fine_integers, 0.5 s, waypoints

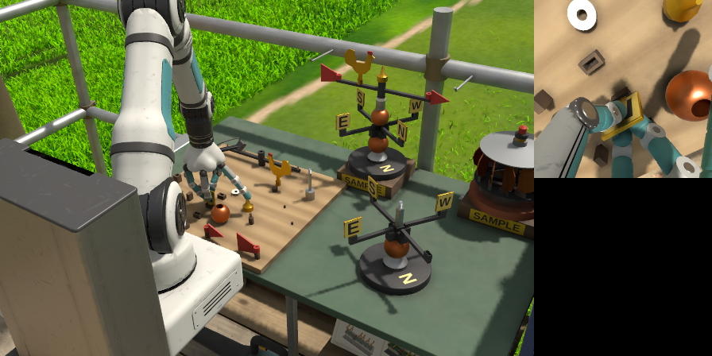R 504 261 62, 0 0 -100, -100 2 0, 2, tips 0 -8 146, 103 -33 138, 7 7 147, -6 7 147, -102 -34 138. Base. Camera -421 -590 901, 68 49 -54, 56 -83 -5
50378,26147,6209,21995,-22413,51,198,0,-834,14630,10264,-3344,13765,650,723,14745,-579,677,14744,-10245,-3361,13805,0,0,0

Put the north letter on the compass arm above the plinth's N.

50299,26118,8026,21940,-22458,54,0,0,47,14113,9271,-3049,14343,-49,22,14145,120,-225,14043,-9215,-3002,14355,-11,13,-1
